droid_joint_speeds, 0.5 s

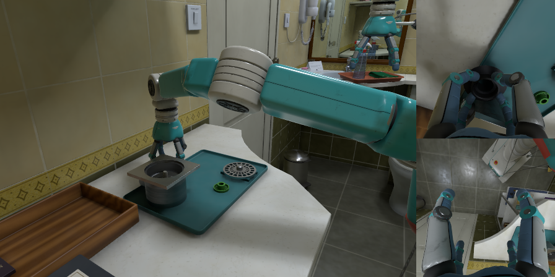R joints 137 28 -89 66 134 -97 -23, 419 21 288, 0 0 -100, 0 100 0, 126, tips 0 -73 123, 72 0 123, 0 72 123, -72 0 123. L joints 101 83 -114 60 -61 77 -78, 494 614 48, 0 1 -100, 39 -92 0, 45, tips 0 23 123, 23 0 122, 0 -36 123, -35 0 123. Torso joints 312. Base. Camera -227 746 400, 88 -30 -36, -33 -94 -2

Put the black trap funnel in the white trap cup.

[0.00, 0.00, 0.00, 0.00, 0.00, 0.00, 0.00, 0.00, 0.000, 0.000, 0.000, 0.000, 0.000, 0.000, 0.000, 0.000, 0.000, 0.000, 0.000, 0.000, 0.08, -0.12, -0.09, 0.00, 0.06, -0.02, 0.10, 0.76, 0.000, 0.000, 0.000, 0.000, 0.000, 0.000, 0.000, 0.000, 0.000, 0.000, 0.000, 0.000, -0.001, 0.000, 0.000, 0.000]
